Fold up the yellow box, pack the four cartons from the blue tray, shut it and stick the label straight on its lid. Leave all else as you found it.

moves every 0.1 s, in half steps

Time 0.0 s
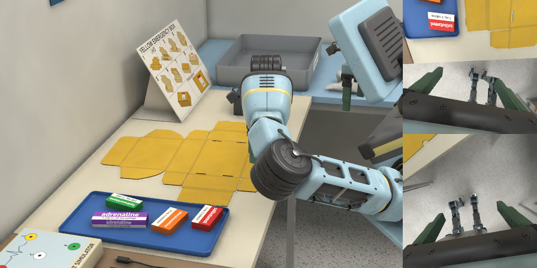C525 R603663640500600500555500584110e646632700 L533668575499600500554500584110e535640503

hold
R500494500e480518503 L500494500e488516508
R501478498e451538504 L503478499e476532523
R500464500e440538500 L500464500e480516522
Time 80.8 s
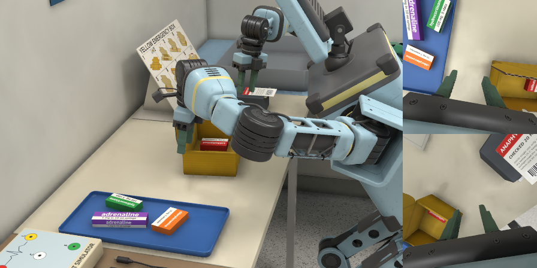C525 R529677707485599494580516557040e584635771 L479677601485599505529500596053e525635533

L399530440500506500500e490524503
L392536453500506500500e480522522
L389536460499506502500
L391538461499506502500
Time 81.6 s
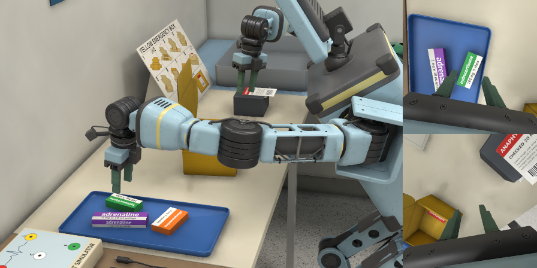C525 R529677707485599494580516557040e584635771 L440693582487599506537500593053e516646547

hold
hold
hold
hold
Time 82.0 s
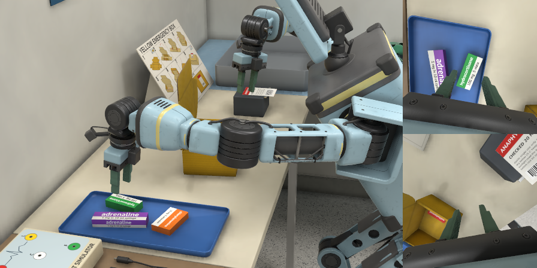C525 R529677707485599494580516557040e584635771 L439694582486599505537500593053e516646547

L497500501
hold
hold
hold
L503526499502502501497
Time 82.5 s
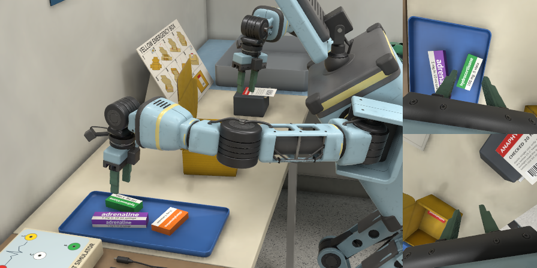C525 R529677707485599494580516557040e584635771 L439694582486599505537500593053e516646547

L503552497502504501500
L502560494
L501550498500500500497
L502540501
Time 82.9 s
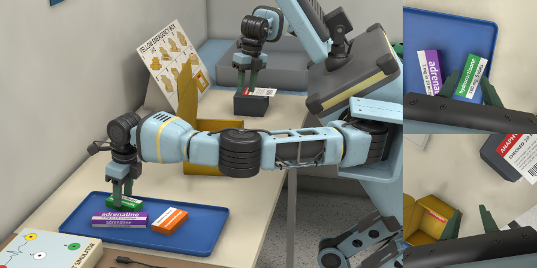C525 R529677707485599494580516557040e584635771 L440705582486599506538499592047e516651544

L500528500500500500497
L500514500
L500504500500500500497
hold
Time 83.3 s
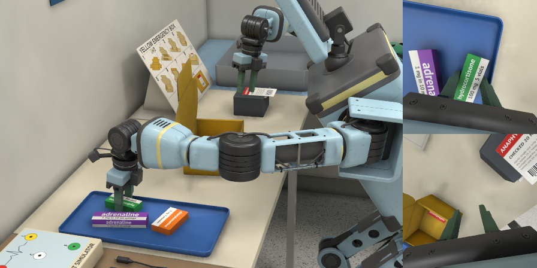C525 R529677707485599494580516557040e584635771 L440709582486599506538500592042e516653544

L500500500500500500497
hold
L500500500500500500497
hold
L501500498500500500497
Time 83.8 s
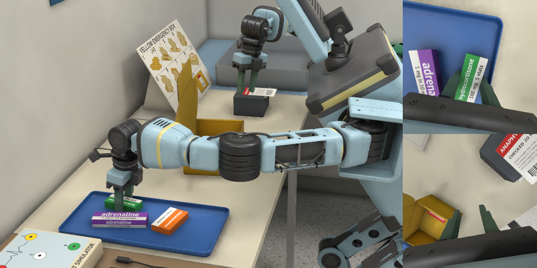C525 R529677707485599494580516557040e584635771 L440709582486599506538500592040e516653544

hold
hold
hold
L500460500
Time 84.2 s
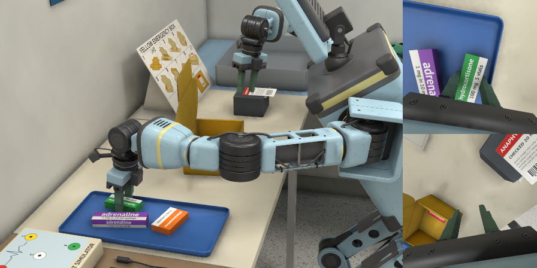C525 R529677707485599494580516557040e584635771 L440708582486599506538500592040e516653544

L504420501500500500497
L522402509500498500500
L547414517500496500500e519452473
L575434523500496500500e529458454
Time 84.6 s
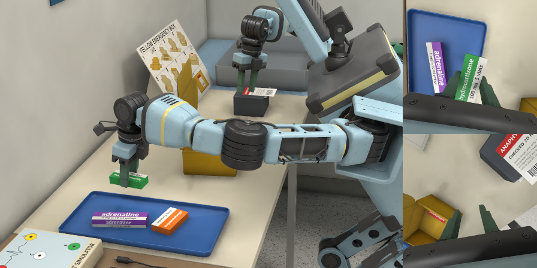C525 R529677707485599494580516557040e584635771 L447689584485599506536500593039e519644541

L598454530500494500500e532470446
L609466535498492499500e533480449
L612466538501492498500e528478462
L612470538501492498500e524478471
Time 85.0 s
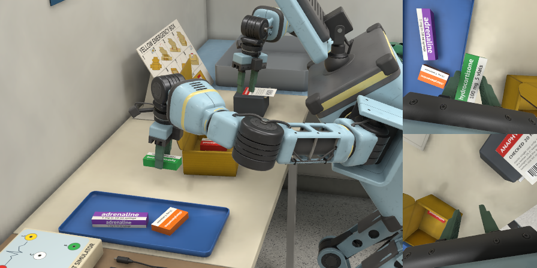C525 R529677707485599493580516557040e584635771 L470681592484599505531500595039e525639531

L610470542501492498500e518480481
L602476558499492497500e505478504
L588486576499492497500e490474530
L565500597501492498500e477472558
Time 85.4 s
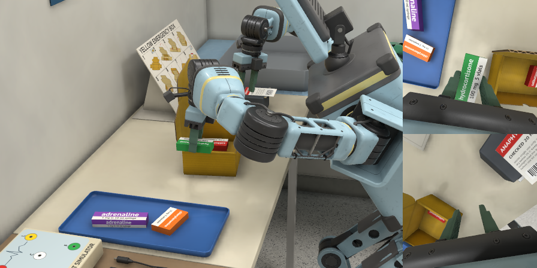C525 R529677707485599494580516557040e584635771 L490677606484599504525500597039e527633531

L544510612501492498500
L531518618501494498500
L522522618501494498500
L519520620500492500500e472494609
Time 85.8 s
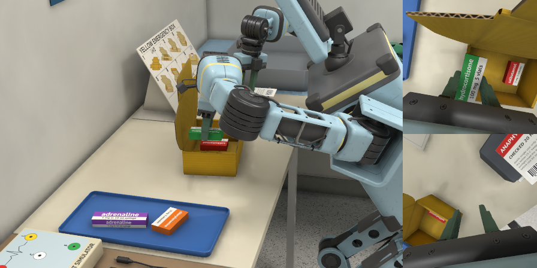C525 R529677707485599494580516557040e584635771 L496680628485599503521500598039e519630551

L520520618500492500500e481492613
L515522609e489496603
L510522594502498501500
L504514555
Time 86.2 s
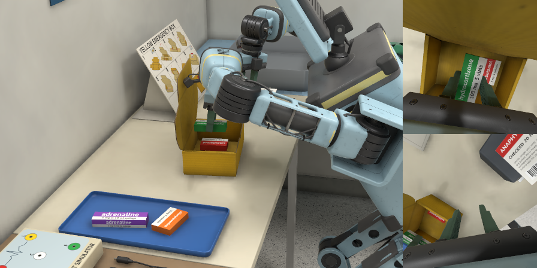C525 R529677707485599494580516557040e584635771 L499685652485599502517500599039e516630574

L502504518
hold
hold
hold
hold
